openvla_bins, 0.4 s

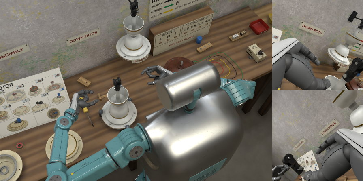R 53 -63 1561, -86 41 -30, -50 -78 37, 32, tips 15 15 124, 15 80 125, 6 43 75. L -205 30 1489, 81 -19 55, 49 74 -47, 24, tips 15 -19 124, 15 -74 126, 7 -43 74. Base. Camera 2452, 1 -53 -84

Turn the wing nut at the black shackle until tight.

128 128 128 128 128 128 84 128 128 128 128 128 128 128 128 128 127 128 128 128 128 128 66 128 128 128 128 128 128 128 128 128 128 128 128
